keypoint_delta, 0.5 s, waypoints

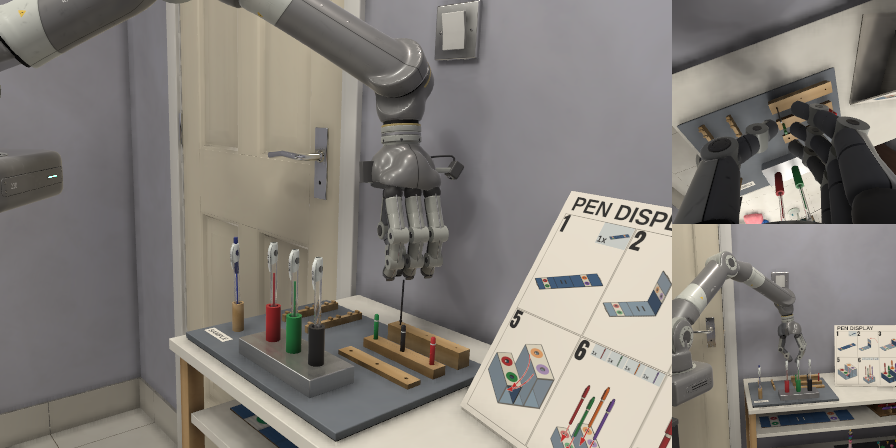R 107 222 867, 5 99 -14, 29 -15 -94, 15, tips 0 -20 176, 30 17 178, 0 18 178, -30 18 178. Base. Camera 1118, 0 19 98, 100 -3 0

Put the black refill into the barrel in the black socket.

R504525500495500498492503506t500500499i500500500m500500500r500500500 B500500500
